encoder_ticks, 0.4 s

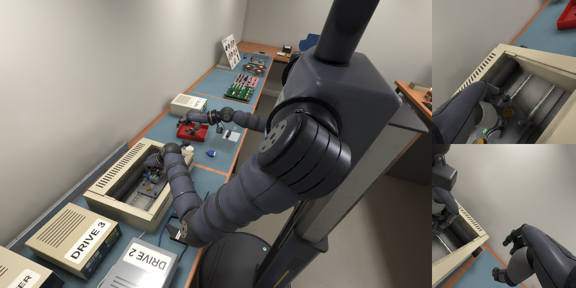R joints -15 21 -2 114 32 -26 -18, 503 -229 180, 56 10 -82, 77 31 56, 32, tips 15 15 124, 15 79 125, 6 43 74, -10 41 66, -21 39 59. L joints 24 6 -52 80 0 -61 38, 525 -28 62, 0 0 -100, -96 27 0, 3, tips -1 -33 125, 30 -58 126, 7 -45 70, -10 -41 63, -21 -41 56. Torso joints 864. Base. Camera 130 491 764, 21 -74 -63, -93 -35 10
1882,2291,2022,3348,2411,1749,1838,32,15,15,124,15,79,125,6,43,74,-10,41,66,-21,39,59,2324,2114,1461,2957,2052,1357,2483,3,-1,-33,125,30,-58,126,7,-45,70,-10,-41,63,-21,-41,56,864,0,0,2048

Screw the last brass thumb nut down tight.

1882,2291,2022,3348,2412,1749,1838,32,15,15,124,15,79,125,6,43,74,-10,40,66,-21,39,59,2325,2115,1461,2957,2053,1357,2482,12,16,-29,124,15,-62,125,7,-45,69,-10,-41,62,-21,-41,56,864,0,0,2048
